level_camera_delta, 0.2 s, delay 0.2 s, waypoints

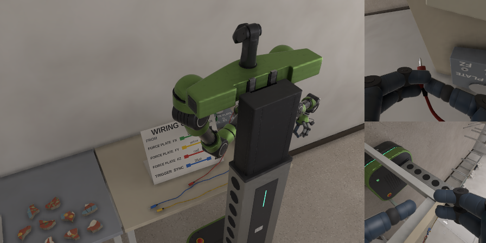R 671 1495 1592, -23 51 -83, 39 -74 -56, 22, tips 0 -20 129, 12 19 130, -12 19 131. L 332 1357 1672, 28 70 66, -93 37 0, 0, tips 0 7 128, 12 -2 127, -12 -12 132. Base. Camera 1487, -2 65 76, 100 3 0

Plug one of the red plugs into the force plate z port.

R500500500501501501499t500501500i500500500m500500500 L470508538518521531500t500492495i500502500m500511495 B501500500
